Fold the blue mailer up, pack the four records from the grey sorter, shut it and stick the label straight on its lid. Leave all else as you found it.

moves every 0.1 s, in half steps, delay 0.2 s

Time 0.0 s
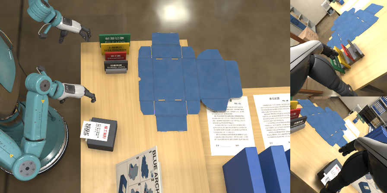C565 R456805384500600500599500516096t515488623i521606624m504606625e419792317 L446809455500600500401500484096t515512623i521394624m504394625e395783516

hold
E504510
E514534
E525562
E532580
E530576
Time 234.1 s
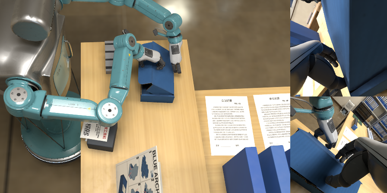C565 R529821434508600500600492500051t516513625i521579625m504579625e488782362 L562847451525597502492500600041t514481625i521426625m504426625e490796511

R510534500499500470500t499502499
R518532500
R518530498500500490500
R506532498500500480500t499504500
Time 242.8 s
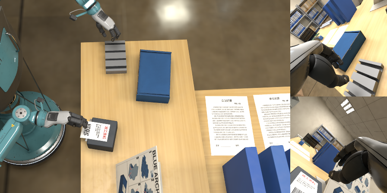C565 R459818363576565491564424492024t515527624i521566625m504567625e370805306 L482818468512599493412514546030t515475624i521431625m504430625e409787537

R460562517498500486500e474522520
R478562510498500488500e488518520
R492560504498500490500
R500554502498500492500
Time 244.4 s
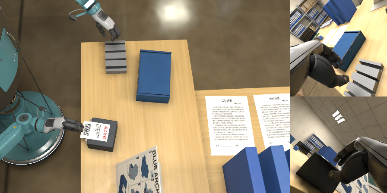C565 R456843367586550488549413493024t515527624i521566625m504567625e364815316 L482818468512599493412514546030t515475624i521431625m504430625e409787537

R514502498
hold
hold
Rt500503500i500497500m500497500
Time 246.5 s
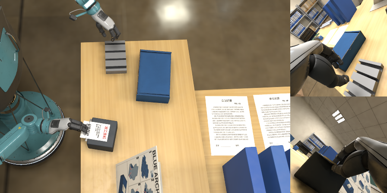C565 R460843366586550488549413493000t516544623i521558625m504559625e366815317 L482818468512599493412514546030t515475624i521431625m504430625e409787537

Rt501506498i500494498
hold
R500496500
R502486500
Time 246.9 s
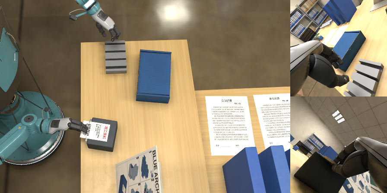C565 R460843366586550488549413493000t515545623i521558625m504558625e366815317 L482818468512599493412514546030t515475624i521431625m504430625e409787537

R504474500t501504499
R506464500e508490486
R508458500
R510456500t500507497
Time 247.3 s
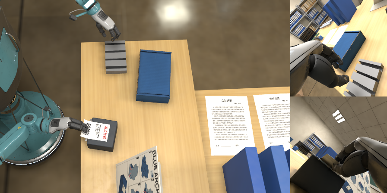C565 R461839366586550488550413493000t516545623i521556625m504557625e367815316 L482818468512599493412514546030t515475624i521431625m504430625e409787537

R508448500t500510496m500498499
R506438500t500514495i500499500
R506440500t501510497m500499500
R504440500t501509497
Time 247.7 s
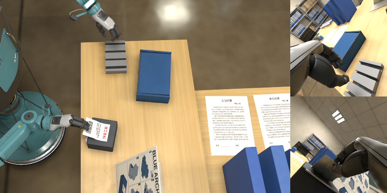C565 R463830365586550488550414493000t515543624i521555624m504555624e369813314 L482818468512599493412514546030t515475624i521431625m504430625e409787537

R502440498t501507497i500496498m500498499e512484486
R502444500m500497499e514484486
R500458500
Ri499496499
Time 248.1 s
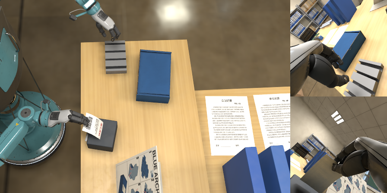C565 R464818365586550488550413493000t516544623i521556625m504556624e370810311 L482818468512599493412514546030t515475624i521431625m504430625e409787537

R500496500
hold
hold
hold
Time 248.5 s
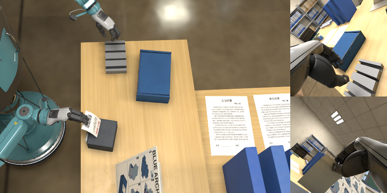C565 R464814365586550488550413493000t515544623i521556625m504555624e371809310 L482818468512599493412514546030t515475624i521431625m504430625e409787537

B501500500
B508501500
B520503500
B534506499
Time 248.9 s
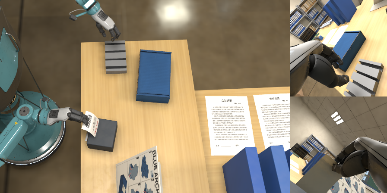C565 R464814365586550488549413493000t515544623i521556625m504555624e371809310 L482818468512599493412514546030t515475624i521431625m504430625e409787537

B546508499
B554509499
R502500500 B559510500
B560510499
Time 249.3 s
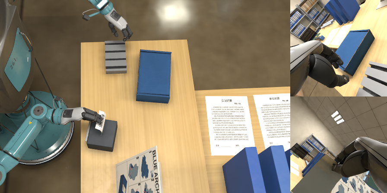C565 R480814366586550488549413493000t515544623i521556625m504555624e385809311 L498818469512599493412514546030t515475624i521431625m504430625e423787538

B557509499
B550508499
B540507500
B528505500
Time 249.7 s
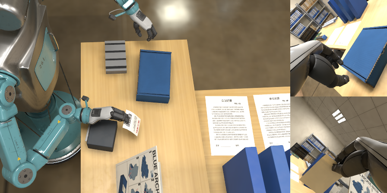C565 R506814368586550488550413493000t515544623i521556625m504555624e410809313 L525818470512599493412514546030t515475624i521431625m504430625e449787540

B514502500
hold
hold
hold
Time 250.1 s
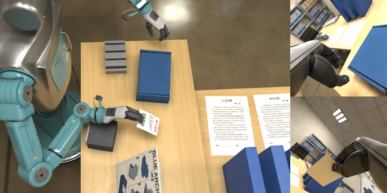C565 R517814369586550488550413493000t515544623i521556625m504555624e424809314 L535818471512599493412514546030t515475624i521431625m504430625e463787541

hold
Rt500507498m501497499
hold
hold
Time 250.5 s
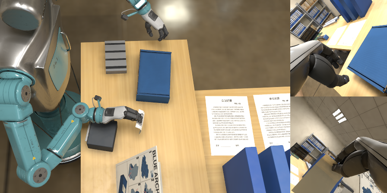C565 R516814369586550488549413493000t515544623i521556625m504555624e423809314 L534818471512599493413514546030t515475624i521431625m504430625e462787541

hold
R511500528 L500502500
R519500556500498500500 L498504500
R530500581500496500500 L500506502
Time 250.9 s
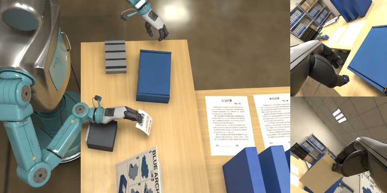C565 R516814369586550488549413493000t515544624i521556625m505555624e423809314 L534818471512599493413514546030t515475624i521431625m504430625e462787541

R534500593500496500500e552538575 L500504502
R534500599500496500500e556534583 L500504502
R534498599500496500500e552526585 L498504500
R534500599500496500500e548520585 L498504500
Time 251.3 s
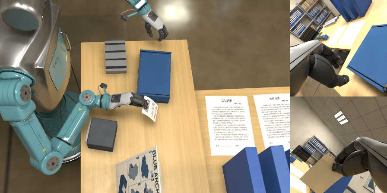C565 R522814386586550490549413494000t515544624i521556625m505555624e431817326 L534819471512599493413514546030t515475624i521431625m504430625e462787541

R536498599500494500500 L498504500
R536500599 L500506502
R536500599500496502500 L500504502
R534500597502494502500e540494585 L498504502
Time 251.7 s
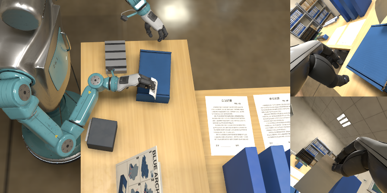C565 R530814408586550492549413496000t515544624i521556625m505555624e441821345 L534820471512599493413514546030t515475624i521431625m504430625e461788541

R532498595502494500500e540486579 L498504500
R528500581500496500500 L500504500
R523500564500496500500e529480551 L500504500
R513500536e521486526
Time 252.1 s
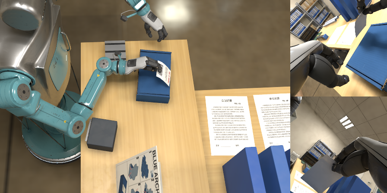C565 R537813428587550494550413497000t515544624i521556625m505555624e449820363 L534821471512599493413514546030t515475624i521431625m504430625e461788541

Re510494506
Ri500497499m500496498 L500500500
hold
hold
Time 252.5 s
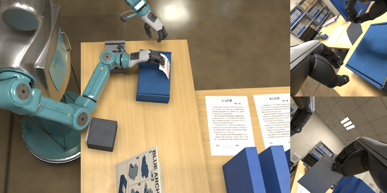C565 R539814434587550496550413497000t515544624i521556625m505555624e453818371 L534821471512599493413514546030t515475624i521431625m504430625e461788541

R500500500
R502502500498498500500
R506516496490490502500
R510530494482482502500 L502500498500502500500
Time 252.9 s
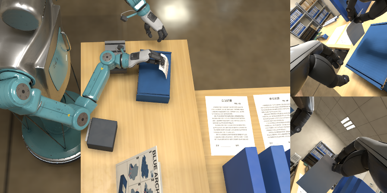C565 R539814434587550496550413498000t515544624i521556625m504554624e453818370 L534821471512599493413514546030t515475624i521431625m504430625e461788542

R502534494486486500500 L508504494502518502500
R486530498494492500500 L514510488504534502500
R470528503 L518512488506544502500
R460526503 L520514486506548504500
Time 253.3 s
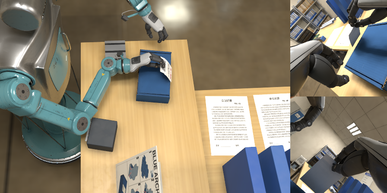C565 R539819434587550499550414510000t515544624i521556625m504554624e454817365 L535822471511599493417513554030t515475624i521431625m504430625e461788541

R458528503 L522512484506550504500
R462532503 L522514484506550504500
R466536503 L522512484506550504500
R468540503e484508498 L522514484506550504500
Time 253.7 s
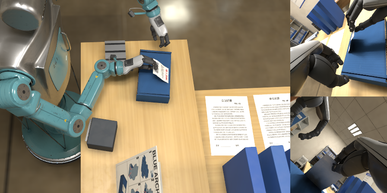C565 R532825434586550500550414510000t515544624i521556625m504554624e449821364 L539825467506600495440508579030t515475624i521431625m504430625e468787537

R472544501 L522512482506552504500
R478546500 L522514482506550502500
R484540500 L520512484506546502500
R490530502 L516510488506540502500
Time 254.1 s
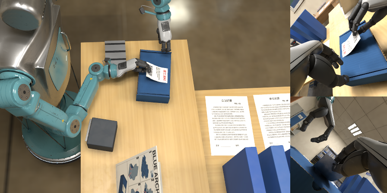C565 R525834435586550500550414510000t515544624i521556625m504554624e445823363 L543827464501600497472503596030t515475624i521431625m504430625e477787527

R494518500 L510504492504524500500
R498506500 L504502498502508500500
hold
hold
